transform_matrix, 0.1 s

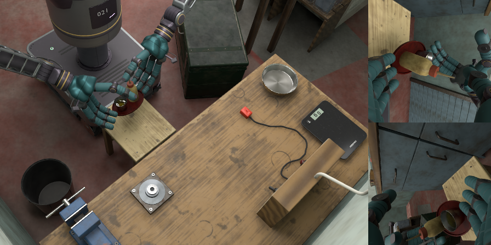R 552 -234 663, 75 49 -45, -25 -42 -87, 167, tips 0 -99 232, 37 96 235, 0 96 235, -37 93 235. L 476 -90 649, 20 -87 -46, 10 -45 89, 167, tips 0 99 232, 37 -94 235, 0 -97 235, -37 -96 234. Camera 1295 -738 2173, -29 39 -87, 69 72 9
right matrix: 0.618 -0.245 0.747 0.552 -0.762 -0.422 0.492 -0.234 0.194 -0.873 -0.448 0.663; gripper: 0.167; thumb: 0.000 -0.099 0.232; index: 0.037 0.096 0.235; middle: 0.000 0.096 0.235; ring: -0.037 0.093 0.235
left matrix: 0.976 0.096 0.198 0.476 0.220 -0.445 -0.868 -0.090 0.005 0.890 -0.455 0.649; gripper: 0.167; thumb: 0.000 0.099 0.232; index: 0.037 -0.094 0.235; middle: 0.000 -0.097 0.235; ring: -0.037 -0.096 0.234

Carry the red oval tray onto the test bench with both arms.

right matrix: 0.615 -0.242 0.750 0.555 -0.772 -0.375 0.513 -0.226 0.157 -0.895 -0.418 0.710; gripper: 0.166; thumb: 0.000 -0.100 0.232; index: 0.037 0.095 0.235; middle: 0.000 0.095 0.235; ring: -0.037 0.083 0.236
left matrix: 0.979 0.082 0.188 0.479 0.205 -0.400 -0.893 -0.098 0.002 0.913 -0.408 0.698; gripper: 0.151; index: 0.037 -0.085 0.236; middle: 0.000 -0.090 0.235; ring: -0.037 -0.097 0.234
